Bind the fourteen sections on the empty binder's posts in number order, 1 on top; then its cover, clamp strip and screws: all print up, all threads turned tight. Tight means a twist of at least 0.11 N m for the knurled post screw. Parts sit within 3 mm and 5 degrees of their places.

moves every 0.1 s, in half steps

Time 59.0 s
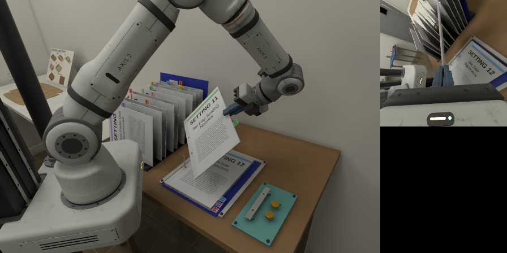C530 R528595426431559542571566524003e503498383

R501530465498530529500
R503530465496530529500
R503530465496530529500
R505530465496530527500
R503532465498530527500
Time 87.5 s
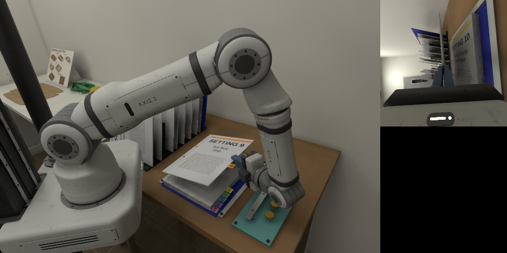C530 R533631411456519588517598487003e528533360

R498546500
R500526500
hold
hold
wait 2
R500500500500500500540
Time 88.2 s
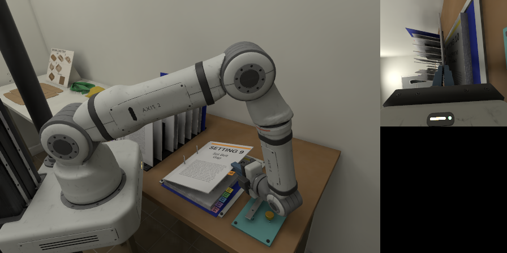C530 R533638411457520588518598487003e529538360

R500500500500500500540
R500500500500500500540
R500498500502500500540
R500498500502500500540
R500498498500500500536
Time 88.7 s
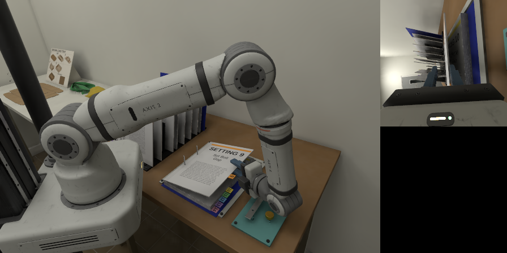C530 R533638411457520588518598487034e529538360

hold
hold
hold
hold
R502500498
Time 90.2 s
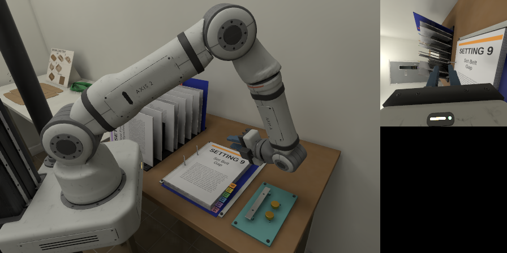C530 R531618424442529576539592495018e522521372

R459458585502470473500
R459458585502470473500
R458458583502470473500
R458458583502470473500
R458458583502470473500
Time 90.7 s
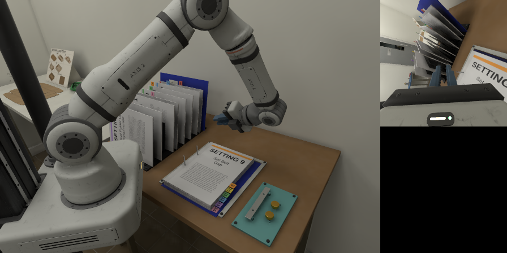C530 R520608445433543560559580509012e510509389

R461460585502470473500
R461460585502470473500
R462460583502470471500
R462458583502470473500
R463458585502470473500
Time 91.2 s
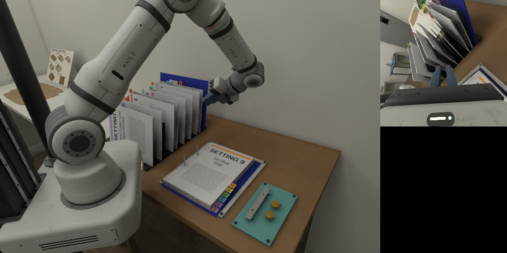C530 R511598467431559543572564527012e496500403

R463460587502470473500
R461462587502470473500
R459468589502470473500
R457474592502470473500
R454482596502470473500
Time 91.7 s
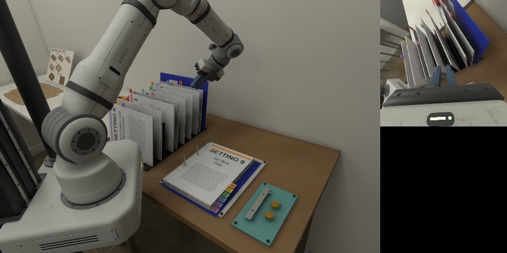C530 R501590489438574526575546548012e484498415

R451490599502472473500
R447498599500474476500
R447506599501474478500
R447510599503474477500
R447510599503476477500
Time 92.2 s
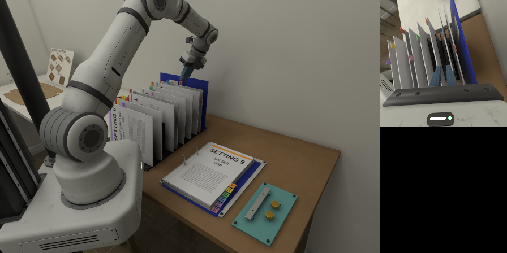C530 R488590514450586513569531565012e474505430

R448510597503476479500
R451510591501478482500
R461508575502482484500
R472504553502488488500
R486502526
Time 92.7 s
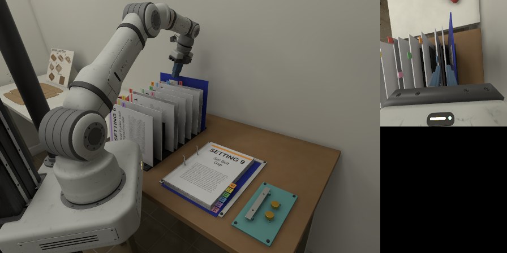C530 R478592533461592507562521576012e467519444

R495502509
R500500502500500500500
R500498500
hold
hold
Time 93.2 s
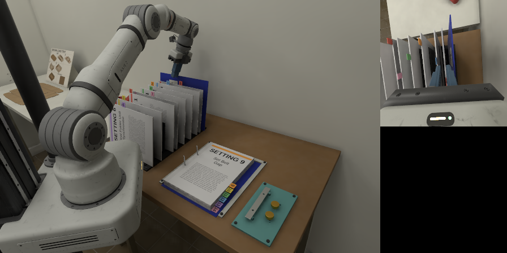C530 R477592534461592507562521576012e466520445

R499516496
R497534492
R495548491
R495548493
R495544493
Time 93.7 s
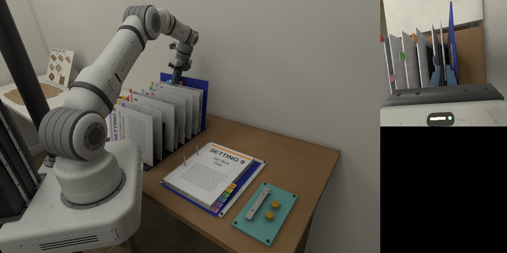C530 R477601532461592507562521576012e466521445

R495538495
R497524496
hold
hold
R500498498500500500488
hold
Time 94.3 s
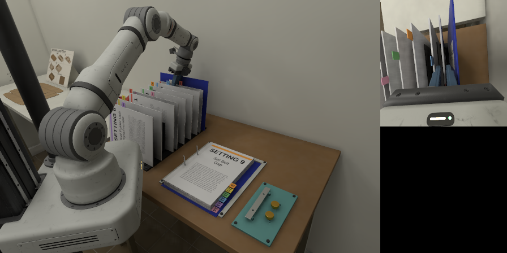C530 R476605531461592507562521576012e466522446

hold
hold
hold
hold
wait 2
R504476501
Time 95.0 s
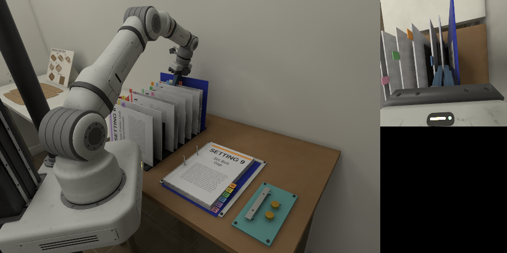C530 R476605531461592507562521576003e466521446

R512450500
R529420493
R545410479
R565420462
R581444445
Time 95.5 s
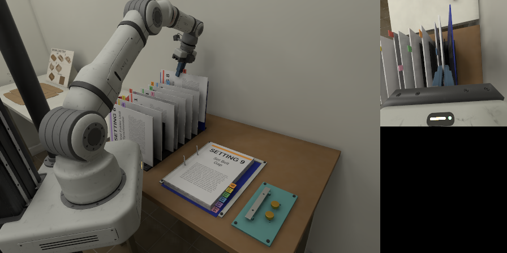C530 R485588528461592507562520576003e469516441

R591466433
R594480429
R594486427
R594486427
R594486429
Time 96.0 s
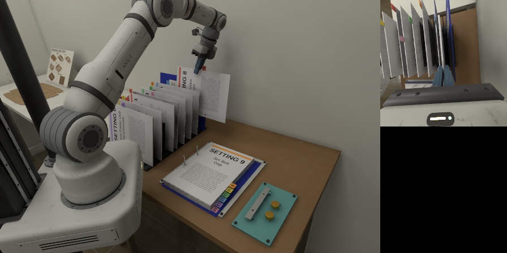C530 R508583510461592507562520576003e479510431

R594486429
R594486429
R594486427
R592486427
R590488427500500502500
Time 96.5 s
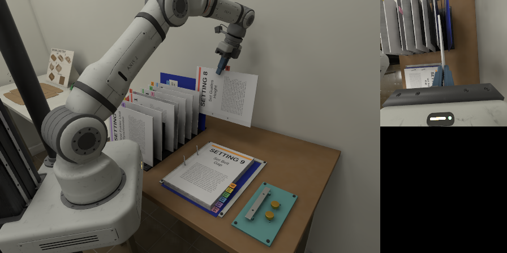C530 R531580492461592507562521576003e490510422

R575496424499508508500
R554506419498516514500
R525512425497524521500
R500516435496528525500
R489520441494530527500
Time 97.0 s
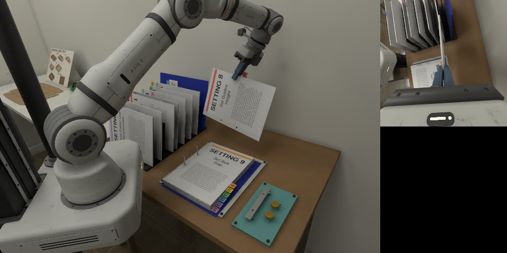C530 R542581474450586513569530566003e499510412

R489522441496530527500
R491522441496530527500
R489522443496530529500
R489524445496530529500
R491526443496530527500
